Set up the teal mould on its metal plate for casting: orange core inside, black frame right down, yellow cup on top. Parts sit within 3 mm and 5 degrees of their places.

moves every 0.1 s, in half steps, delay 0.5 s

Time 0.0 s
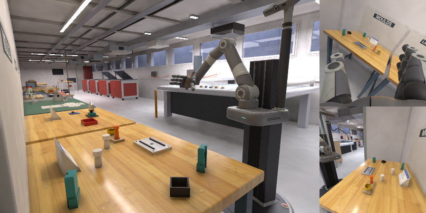C510 R537519605451507413418462543152t500408676i530590678m500590678r470590678e619449609

hold
B503500503
B511500511
B523500521
B534501531
R495502495 B543502541
B551502548
B557503551
R500500498 B561503556
B563503558
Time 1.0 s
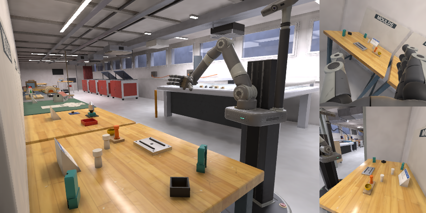C510 R527518595456507411416462539152t500408676i530590678m500590678r470590678e609449603

B564504559
B562503558
B558503552
B552503548
B544502541
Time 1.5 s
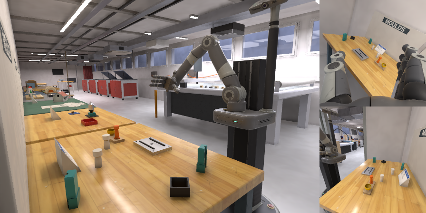C510 R496519553475507403410462520152t500408676i530590678m500590678r470590678e575449578

B536502531
B526501523
B514501512
R501498506
hold
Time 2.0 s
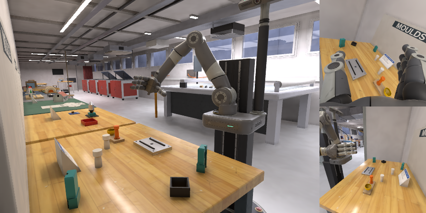C510 R477519510494507400408462503152t500408676i530590678m500590678r470590678e552449553

hold
hold
hold
hold
B500500500
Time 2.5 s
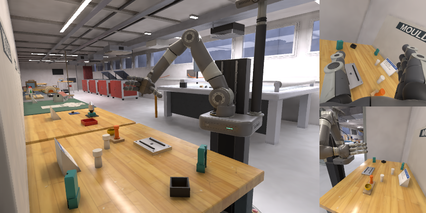C510 R473518497500507400408462498152t500408676i530590678m500590678r470590678e543449541

Ri500504498r500504498
Ri500515493r500515493
Ri500524487r500524487
Ri500528483r500528483
Ri500522484r500522484
hold
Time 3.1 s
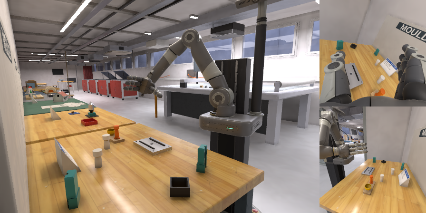C510 R473519497500507400408462498152t500408676i530591678m500590678r470591678e543449541

hold
Ri500503497r500503497
Rt500503500i500504496m500498500r500504496
R496502499504502499500t500511500m500489500
R487506499507502496500t500512500m500488500
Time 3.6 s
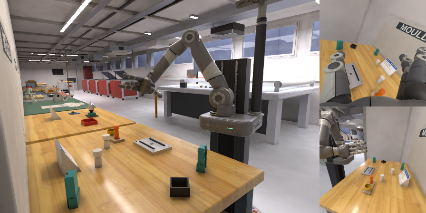C510 R473519497500507400408462498152t500407676i530621660m500590678r470621660e543449541

R475512498515504492500t500511499m500489499
R463518499522508490500t500509499m500490499
R454524499528510489500t500507500m500489500
R448530499530512486500t500506500m500488500
R444540498532512486500t500506500m500488500
R444548498533512485500t500507500m500488500
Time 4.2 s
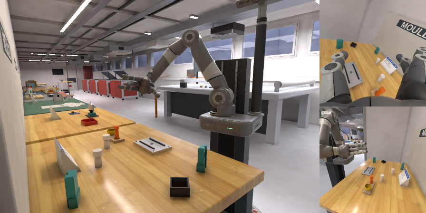C510 R470520497498513401406465497135t500419676i530620661m500578678r470620661e543448539

R446556499533512485500t500508500m500488500
R444564500532514486500t500508499m500488500
R444572500532514486500t500509500m500488500
R444578500533512485500t500509500m500488500
R449578500532512486500t500509500m500488500
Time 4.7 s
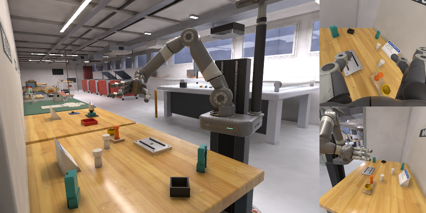C510 R455531496493541409402478498109t500429676i530620661m500561678r470620661e539449533

R454574499526510487500t500510500m500490500
R467556500520508491500t500510500m500495500
R479536499513506495500t500510500m500496500
R492516500508504498500t500511500
R498506500t500512500
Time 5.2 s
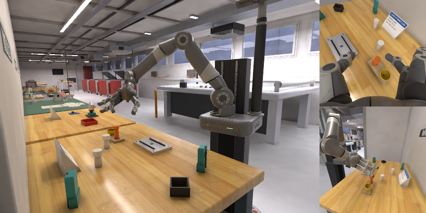C510 R440551496492566426400493504080t500440676i530620661m500544678r470620661e527455527

Rt500501500m500498500
Rt500506499i500503497m500488498r500503497
Rt500505500i500505495m500499500r500505495
R500498494500498500500t500507499i500504496m500494499r500504496
R501496487t500504500i500503497m500506501r500503497
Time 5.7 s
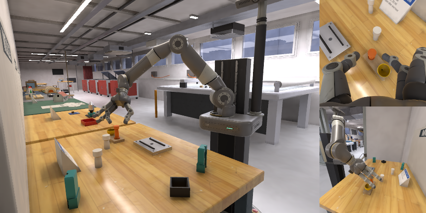C510 R435560497493574433400498508061t500452676i530620661m500537678r470620661e522459524

R502510485500498502500
R500528485t500502500i500506494m500499500r500506494
R499536488t500510500m500488500
R500528492t500512500m500488500
R501514496t500512500m500490500
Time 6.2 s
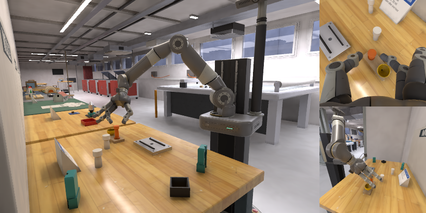C510 R435560495494574434400498507047t500461676i530618663m500531677r470618663e522458523

Rt500505500
Rt500505500
Rt500503499i500505495m500494498r500505495
Rt500508497i500502498m500487495r500502498
Rt500511496i500498502m500480493r500498502
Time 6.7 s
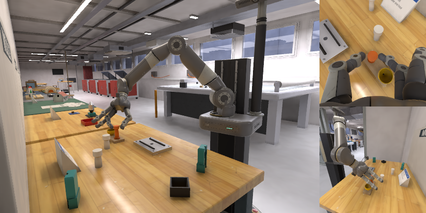C510 R435567492493574434400497506030t500471676i530619662m500524678r470619662e520460523

Ri500495504m500483494r500495504
R500500500i500494504m500483494r500494504
Ri500494504m500484495r500494504
R500490500i500494504m500485495r500494504
R502478500i500492505r500492505
R522468490t500510497
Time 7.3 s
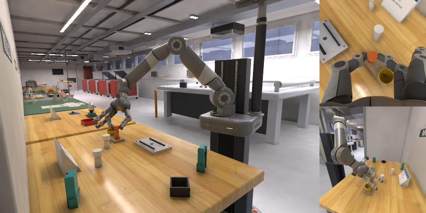C510 R435567492493574434400497506024t500474675i530616664m500521677r470616664e520460523

R548466478t500509497m500486495
R570474466i500496502r500496502
R585482460
R590490457i500497502r500497502
R592492456i500497501r500497501
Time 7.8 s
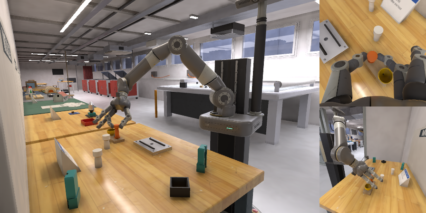C510 R435564492493574434400497507024t500474675i530606671m500521678r470606671e523458522

R592496456
R590500457
R585506460i500497501r500497501
R578510464i500496502r500496502
R557512473
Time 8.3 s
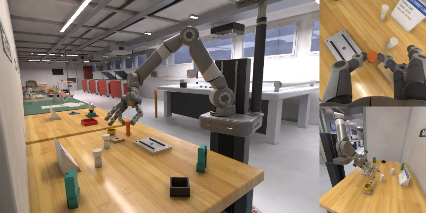C510 R457559482493574434400496507024t500474675i530601674m500521678r470601674e542446518

R533510484
R515506492
hold
hold
hold
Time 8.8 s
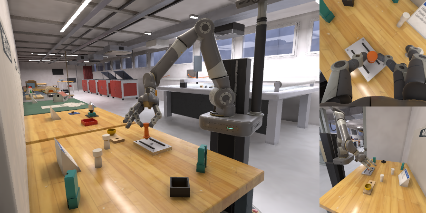C510 R480560471493574434400496507024t500474675i530596676m500521678r470596676e558440516

R498508500500500498500
R498516499
R498518499
R500518500
R500516500
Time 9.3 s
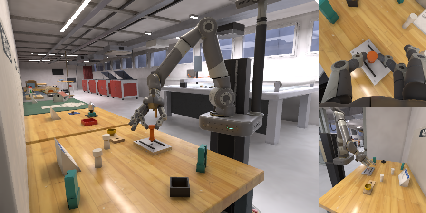C510 R483561470493574434400497507024t500474675i530595677m500521678r470595677e558440516

R500514500
R500508500
hold
hold
Rt500507498m500490497
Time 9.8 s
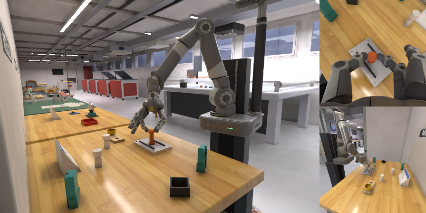C510 R483566470494574433400497506024t500474675i530595677m500521678r470595677e554441516

R500498500t500502499m500496499
Rt500499500m500501500
Rt500498500m500502500
Rt500497500m500503500
Rt500496500m500504500
R500498500t500491500i500515492m500509500r500515492
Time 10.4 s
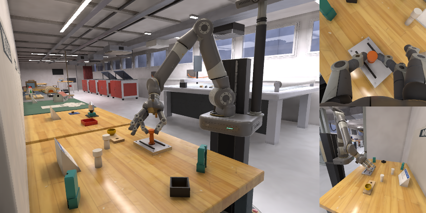C510 R483567470494574433400498507024t500474675i530595677m500521678r470595677e553442516

R500490502t500493500i500520488r500520488
R499480504t500498500i500521487m500504500r500521487
R492470485500508500500t500493500i500516489m500509500r500516489
R482466459502516500500t500485500i500512491m500516500r500512491
R472474431504524499500m500516500
R464484412504530501500i500503497r500503497
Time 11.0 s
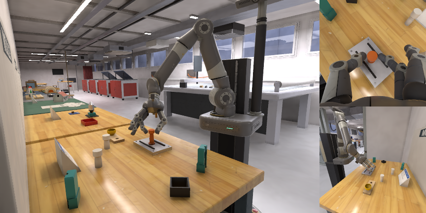C510 R483566470494574433400498507035t500469675i530597676m500527678r470597676e553441516

R462490406504532501500t500494500i500502498r500502498
R464490406502532501500i500503497r500503497
R465490408502532501500i500505496r500505496
R463492410504532501500
R465494416504530501500i500503497r500503497
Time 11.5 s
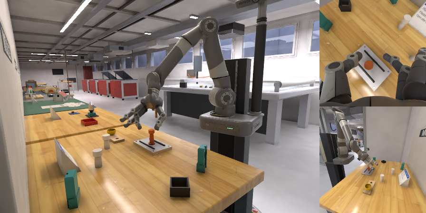C510 R479559461487575436402498518065t500455676i530622659m500544678r470622659e560440514

R471496425502526500500
R472496431500524500500
R473496435502522501500
R476496438502520501500e497514445
R477498440502520500500e498516443
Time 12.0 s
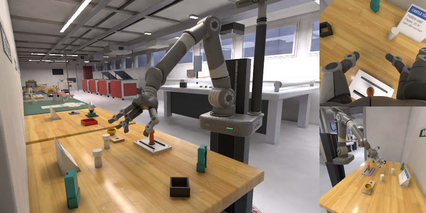C510 R468557436469578445411497546075t500450676i530624658m500548678r470624658e559440507

R472500437502524500500e501522430
R472500429502526500500e504528419
R470502423502526500500e507536412
R465502416502528500500e509550397
R461502409502532500500e511566386
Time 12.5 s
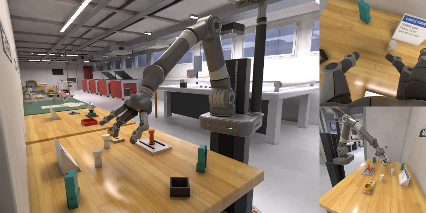C510 R460556415458580456425497566075t500450676i530625657m500548678r470625657e556445490

R462504404504534499500
R462504406504532499500
R464504414502528500500
R469504427500524500500
R479502448500516500500
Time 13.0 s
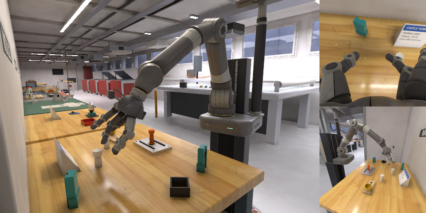C510 R451556394450581470444496583075t500450676i530625657m500548678r470625656e557457463

R488502470500510500500
R495500489
hold
hold
hold
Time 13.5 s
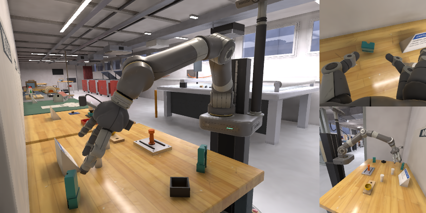C510 R442557373446583486467495594075t500450676i530625657m500548678r470625656e555478443

R496512499
R493526498
R487550497
R483568498499500502500
R483574498
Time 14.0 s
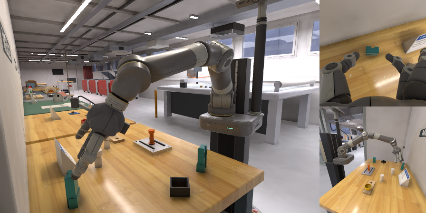C510 R440557369445583489472495596075t500450676i530625657m500548678r470625656e552484440

R487570497t500504500m500496500
R491552496t500512500m500488500
R496532499m500488500
R498512500t500512500m500488500
Rt500502500i500499501m500496500r500499501
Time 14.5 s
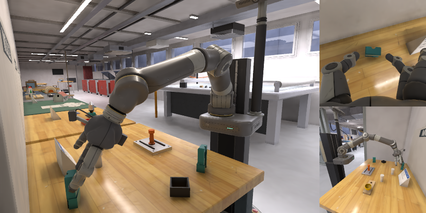C510 R437570368445583488472495596075t500450676i530625657m500548678r470625656e549491437

Rt500509498i500495504m500486497r500495504
Rt500502500i500500501m500496499r500499501
Rt500510498i500496503m500486496r500496504
Rt500516496i500493505m500477493r500493506
Rt500518495m500474492
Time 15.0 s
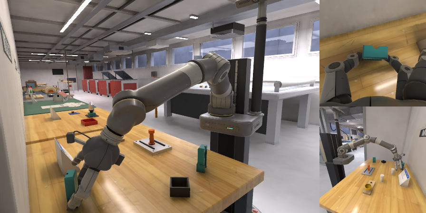C510 R436580368445582488472495596054t500460676i530625657m500537678r470625656e548495436

Ri500492506r500492506
R500498500t500516496i500492505m500477493r500492506
R500488500t500515497i500492505m500478494r500492505
R503476505i500492505r500492505
R517470527500510500500i500493504m500479494r500493504
R535470549500522500500t500514497i500494504r500492505
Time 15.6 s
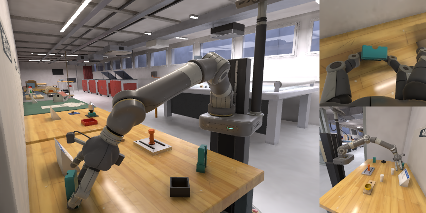C510 R435580368445582488472495596046t500463675i530617663m500532677r470617663e548495436

R549478566500528500500i500494504m500480495r500492504
R554484577500532500500t500513497i500495503
R554488583502534500500i500493504m500481495
R556488583502536500500t500512497i500493504r500496502
R556490583502536500500m500481495
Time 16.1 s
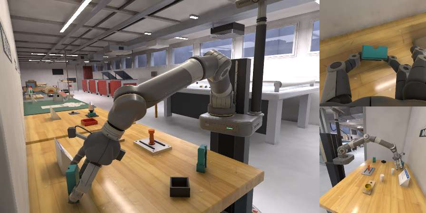C510 R438575372444582491477495597046t500463675i530605670m500533678r470606671e554489436

R556490583502536500500m500482495e555478507
R556494585502536500500e551482508
R556494583502536500500
R556496583502536500500
R556496583501536498500
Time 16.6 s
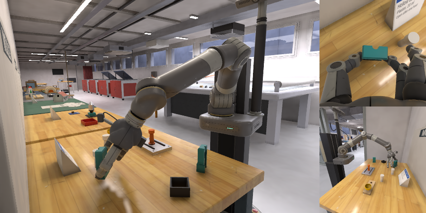C510 R453571394444582507507496600046t500463675i530596676m500533678r470597675e573480437

R556498585501536498500
R556500585502536500500
R556502583502536500500
R554502583504534499500
R554504585504534499500e527494510
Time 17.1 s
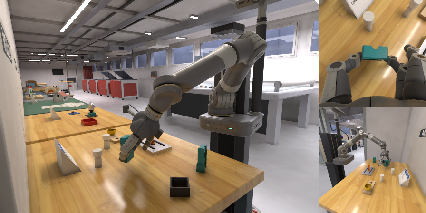C510 R467570415449583523537497593046t500463675i530595677m500533678r470595676e584476440

R552506584502534500500e521492509
R532508581501528498500e514504499
R512510571501520498500e507520486
R496510550502512500500e496520484
R488508528
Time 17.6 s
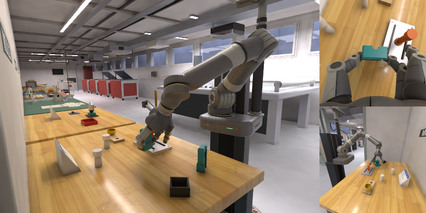C510 R484570441461583540567496574046t500463675i530594677m500533678r470595676e597473443

R491504513
R495500505
hold
hold
R501508504500500502500
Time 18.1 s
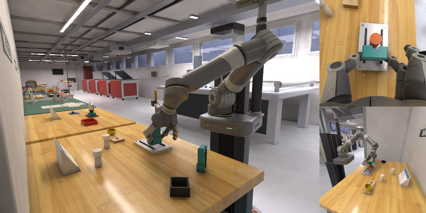C510 R489573460470583547580496560046t500463675i530594677m500533678r470595676e598475442

R502514508
R500516508500500502500
R498512507
R496508507
R496502507
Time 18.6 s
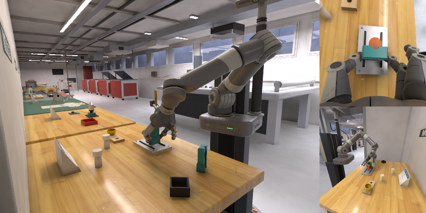C510 R488573461470583547580495560046t500463675i530594677m500533678r470595676e598476441

R496502509
R494502510
hold
hold
hold
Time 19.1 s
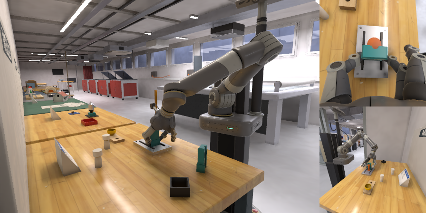C510 R487576463469582548580496560046t500463675i530594677m500533678r470595676e597477440

hold
Rt500506499m500491498
R500500500t500499500m500499500
Rt500498500m500501500
Rt500497500m500503500
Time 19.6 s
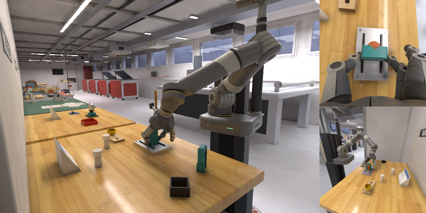C510 R486576464469582548580496560048t500462676i530594677m500534678r470595676e597477440

Rt500497500m500504500
Rt500492500i500509496m500509500r500508496
Ri500517491m500509500r500517491
R505494495i500522486r500517490
R511484485i500518487r500516490
R522468472t500499500i500512491r500511492
R532456461500498500500t500497500i500509493m500503500r500512491
R545454450502492501500t500496500i500506495m500504500r500508493
R555458439503484503500
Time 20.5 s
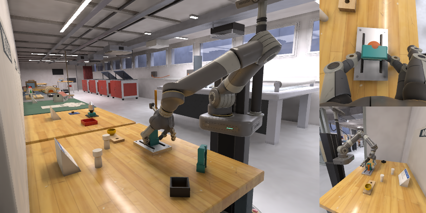C510 R486576464469582548580496560064t500455676i530606671m500542678r470606671e597476440

R564462433505482503500i500502498r500504496e568490534
R568466434504482501500r500504496
R565470432504480501500r500505496
R567476430505480503500r500503497
R569482429505482503500r500504497
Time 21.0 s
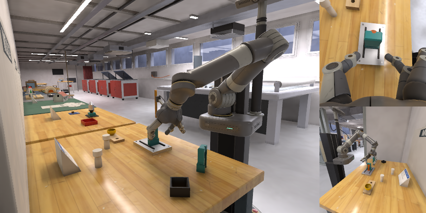C510 R495566453465582546577497563072t500451676i530623658m500547678r470621660e606474444

R568488427503482503500r500501499e545508524
R569496429503480503500
R569502429502480501500
R564506433502482501500r500501499
R557508440503484503500
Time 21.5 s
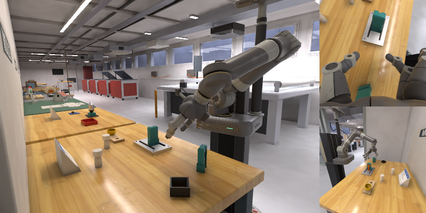C510 R514557434455579542564496577075t500450676i530624657m500548678r470624658e625473454

R541508459502488501500
R526504473500492500500
R509502487
hold
hold
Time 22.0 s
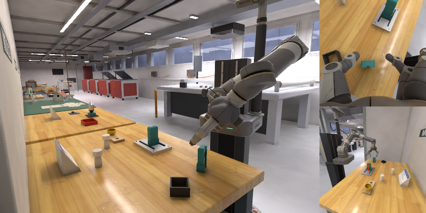C510 R533557414445576535549495587075t500450676i530624657m500548678r470623659e636478459

hold
hold
R497512503
R495528503
R489548505e498516484
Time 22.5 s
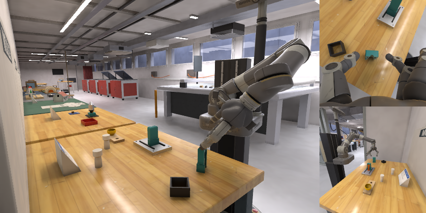C510 R538558409443575532545495589075t500450676i530624657m500548678r470623659e639480459

R485566508e506536476
R485574508e516554471
R487568505500498500500t500504500m500496500
R491550504t500512500m500488500
R495532505
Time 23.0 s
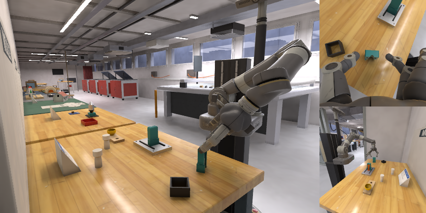C510 R537562410443576532545495589075t500450676i530624657m500548678r470623659e640482458

R499514502t500512500m500488500
R500504500500500500500t500502500m500497500r500502498
Rt500509498i500496504m500487497r500499500
Rt500516496i500493506m500476493r500496503
R500498500t500521494m500470490r500493506
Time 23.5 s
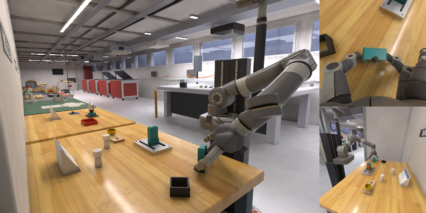C510 R533580411443575533544495590059t500457676i530624657m500540678r470623659e641493451

Rt500519495i500492506m500473491r500494505
Rt500519495i500492506m500473492r500495504
Rt500518496i500492506m500475493r500495503
R500498500t500517496i500492505m500476493r500496503
R500486500t500516496i500492505m500476493
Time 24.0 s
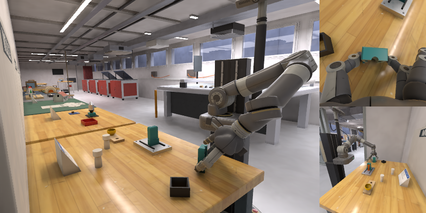C510 R533581411443575533544495590046t500463675i530620661m500533677r470617664e641493451

R500472500t500514497i500492505m500477494r500501499
R500452500i500492505m500478494
R500434500i500493504m500479494
R497422505500502500500t500513497i500496502
R489418513500504500500i500498501m500480495
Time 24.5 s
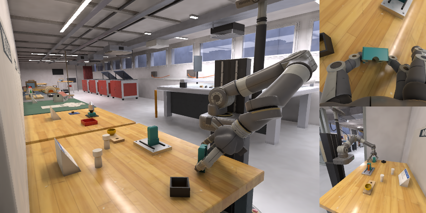C510 R533579411443575533544495590046t500464675i530607670m500533677r470607671e641493451

R476418527500506500500i500498501
R463422542502510501500m500481495e477460516
R451436558502512501500
R438452567500514500500t500512497
R434466572500514500500i500499500
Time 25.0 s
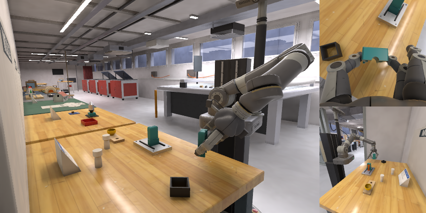C510 R533561412443576533545495589046t500464675i530599675m500533678r470603673e640484457

R435476576502512501500
R433482579500512502500i500499500e468480496
R433488579500512500500i500498501e461478493
R431494579500510500500e460484487
R433498577500510502500e459488484
